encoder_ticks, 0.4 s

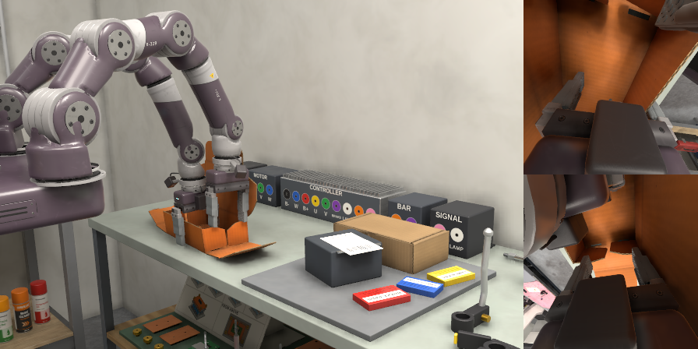R joints -17 40 31 78 1 34 -73, 464 -65 74, -4 0 -100, 100 -2 -4, 74. L joints -22 43 36 79 -2 20 -64, 436 40 13, 3 0 -100, -100 -5 -3, 92. Torso joints 803. Base. Camera -245 -1219 464, 56 80 -21, 81 -58 -3
1860,2500,2396,2939,2061,2430,1212,74,1799,2542,2460,2952,2030,2272,1325,92,803,0,0,2048

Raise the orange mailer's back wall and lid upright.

1855,2487,2420,2962,2051,2372,1221,74,1802,2559,2458,2941,2048,2277,1307,93,801,0,0,2048
